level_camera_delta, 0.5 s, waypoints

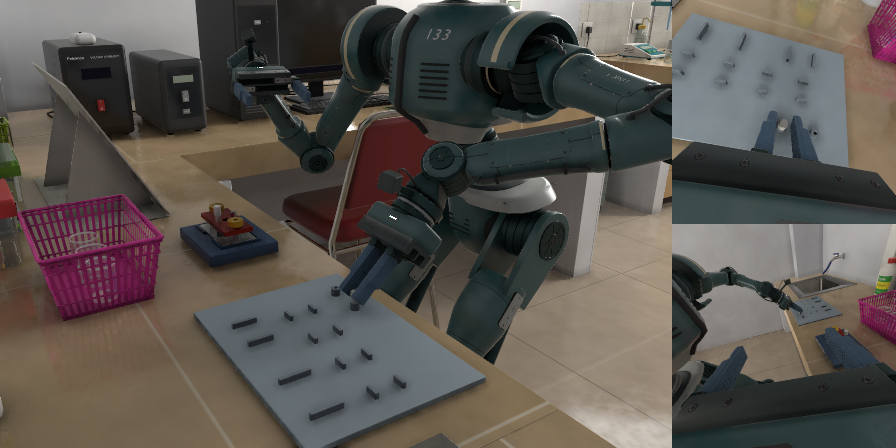R -116 206 1225, 41 20 -89, -90 -3 -43, 110. L 23 385 753, -62 69 -38, -52 0 85, 21. Base. Camera 421, 0 36 93, 100 1 0

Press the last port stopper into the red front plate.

L500500500501500499479
